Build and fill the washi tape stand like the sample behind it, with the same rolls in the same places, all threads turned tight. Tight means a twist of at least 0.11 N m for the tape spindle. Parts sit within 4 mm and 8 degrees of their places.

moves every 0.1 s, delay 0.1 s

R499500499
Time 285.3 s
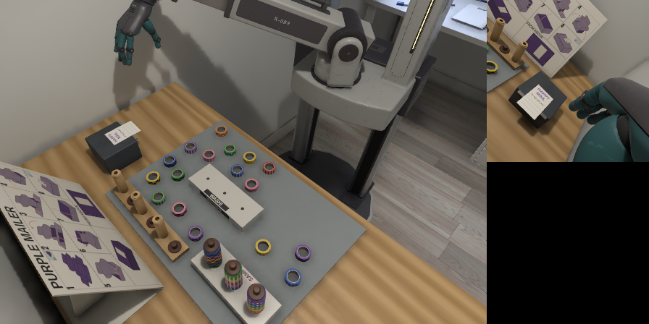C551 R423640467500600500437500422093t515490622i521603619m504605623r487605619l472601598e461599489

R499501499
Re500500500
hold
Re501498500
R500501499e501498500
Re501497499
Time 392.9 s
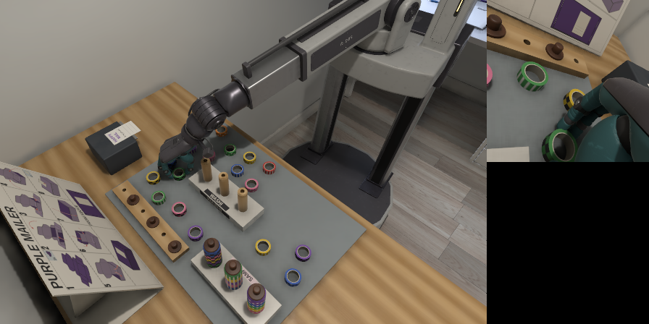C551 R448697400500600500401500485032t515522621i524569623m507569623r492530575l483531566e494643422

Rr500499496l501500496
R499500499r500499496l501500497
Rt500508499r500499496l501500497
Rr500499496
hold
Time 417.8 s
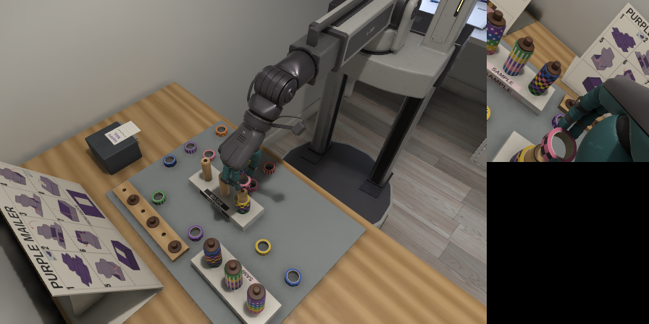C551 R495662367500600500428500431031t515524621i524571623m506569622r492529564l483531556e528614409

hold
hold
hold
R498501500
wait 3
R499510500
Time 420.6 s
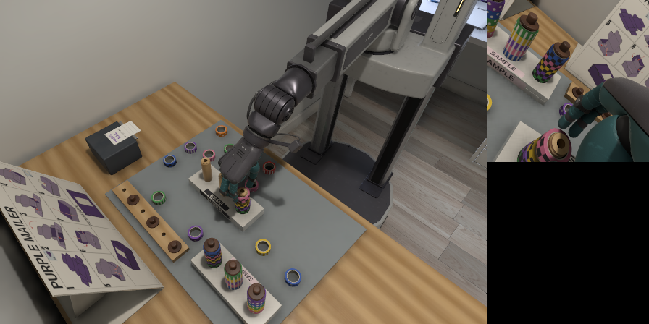C551 R494672368500600500424500435038t515520621i524574623m506573622r492528564l482531556e528623408

R461473531500501500500t500495500l500501510
R451489539m500503500r499503506l500500506
R449504542500501500500r499502507l501500506
R448515542r500501506l501500505
R450521541501501500500
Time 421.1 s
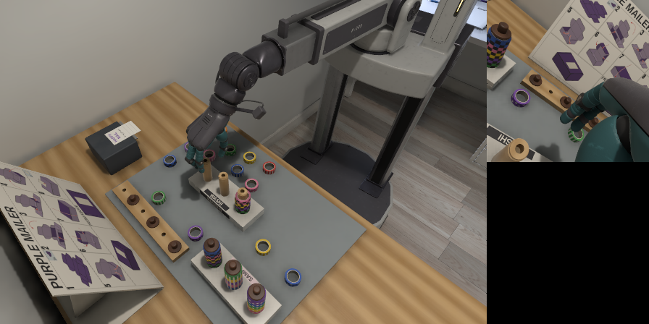C551 R473664386500600500423500436052t515514621i524581623m506581623r491531575l482531566e512615421

R451525540501502500500r500500502
R452528539l500501502
R453531538
R457533535500501501500
R467531527l500501501
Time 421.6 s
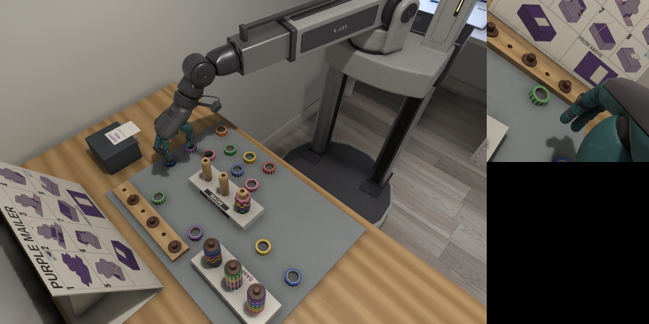C551 R448679406501600500422501437052t515514621i524581623m506581623r491531578l482531570e490626437

R478526518l500501501
R489515508
R497505502
hold
hold
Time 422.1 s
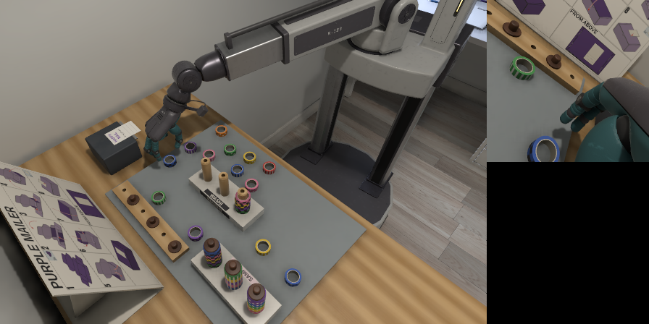C551 R440687413500600500422500438052t515514621i524581623m506581623r491531578l482532570e482635444

hold
hold
hold
R500500499
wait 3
R500508499t500502500i500496500m500497500
R500516499t500505500i500492500m500493500
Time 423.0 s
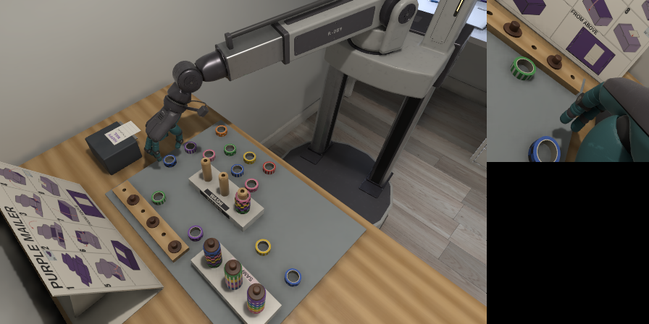C551 R440688413500600500422500438052t515514621i524581623m506581623r491531578l482532570e482635443

R500519500t500508500i500489500m500490500
R499517500t500509500i500495500m500494500
R499514500t500507500i500495500m500496500
R500509499t500495500i500499500m500499500
R500504500t500501499i499495499m500496499r500500498l500500499
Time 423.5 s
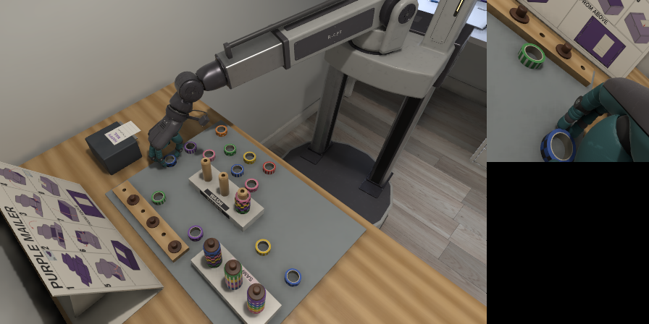C551 R440696413500600500422500438034t515523622i524571623m506572623r491531578l482532570e482642443

R500502500t501505498i499494499m500494499r500499496l501499497
Rt501509498i499494499m500493498l501499496
Rt501510499i499494500m500494499r500499496l502499496
R500498499t501511498i499494499m500494498r500499496l502500496
R500487498t501512498i499493499m500493499r500499496l501500496
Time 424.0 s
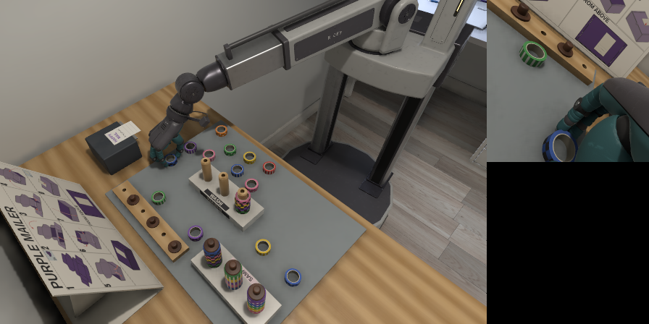C551 R440697413500600500422500438032t515521621i523567623m506569622r491530574l483531565e482643443

R502473497t501513497i500492499m500492498r500499496l501499496
R510460491r500499496l501499496
R519454484500499499500t501514497r500499496
R528456476500498499500r500499496l500500498
R534462470500497500500t501513497i499494498m499493498r500499496l500501498
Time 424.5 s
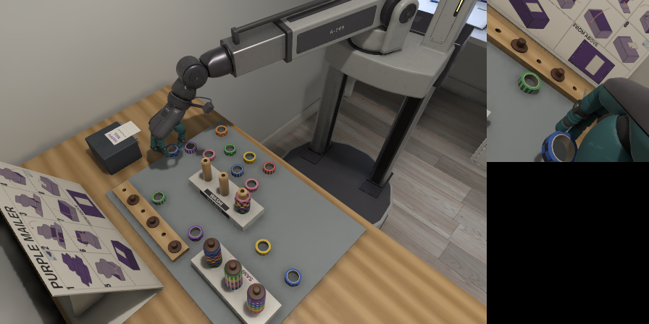C551 R446679408500600500422500437031t515521622i524566623m507568623r492529569l484530559e486630441

R539469466
R542474465500498500500t501511498i499495499m499494499r500500496l500501499
R544479464500497499500t501513497i499494499m500494498
R544484463500497499500t501514497m500493498
R544487461499497500500r500501498
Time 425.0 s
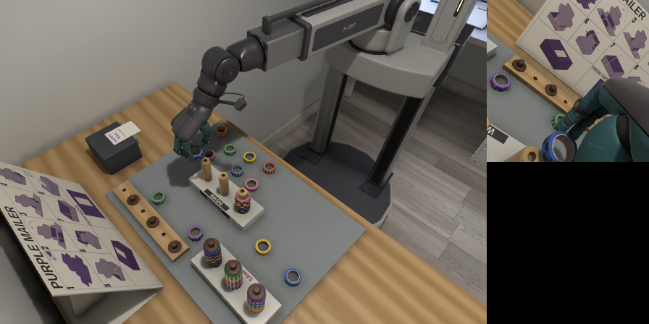C551 R467665390500600501425500434031t515521622i524566623m506568623r492528565l483531557e503616428

R545490461t501513497r500501498
R545494462500498499500
R544497464500498499500t501511498m500494498
R534502471
R523505480i499494499
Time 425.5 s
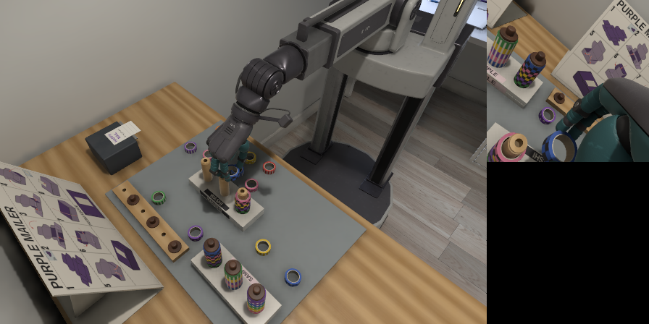C551 R491661371500600501427500431031t515521622i524566623m506568623r492529564l483531556e523612412

R511505489i499495499
Rt501511498
R500500500t501510498
Rm499495498
R499500500i499496499
